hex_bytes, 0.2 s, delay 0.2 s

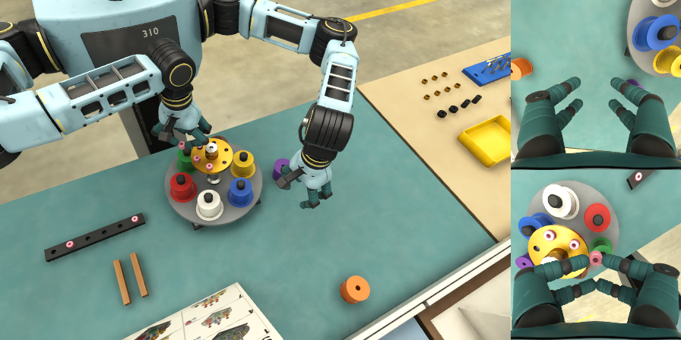R -126 582 439, -1 100 -1, -98 -1 19, 13, tips 19 -15 109, 19 15 109, -19 7 108, -19 -7 108. L 148 604 330, -1 100 0, -59 0 80, 40, tips 19 28 131, 19 -29 131, -19 -28 131, -19 28 131. Base. Camera 783, 6 84 53, 100 -7 0

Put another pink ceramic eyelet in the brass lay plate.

76076C8C37FC800818E75800800800800800800800800800800800800800800800800800800A47800800800800800800800800800800800800800800800
